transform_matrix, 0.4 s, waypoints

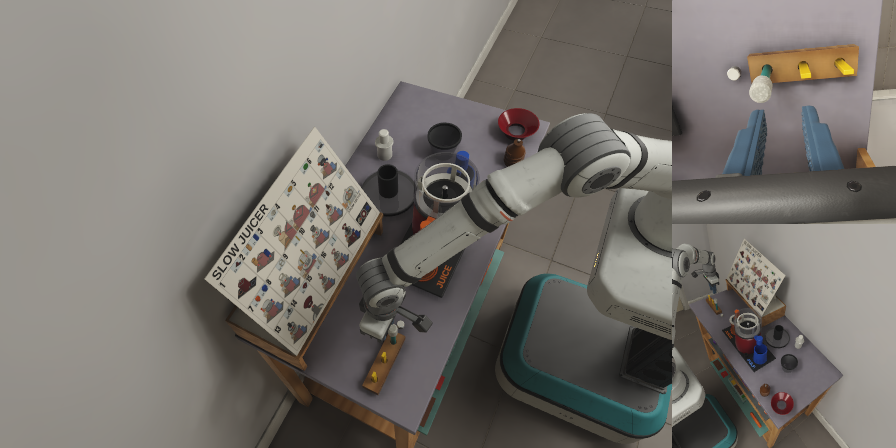R 529 452 173, 0 -1 -100, 4 100 -1, 28. Camera 349 774 1177, 33 -43 -84, -89 -45 -12
matrix: -0.999 0.041 0.001 0.529 0.041 0.999 -0.006 0.452 -0.001 -0.006 -1.000 0.173; gripper: 0.028

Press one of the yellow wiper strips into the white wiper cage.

matrix: -0.999 0.041 0.001 0.529 0.041 0.999 0.001 0.479 -0.001 0.002 -1.000 0.109
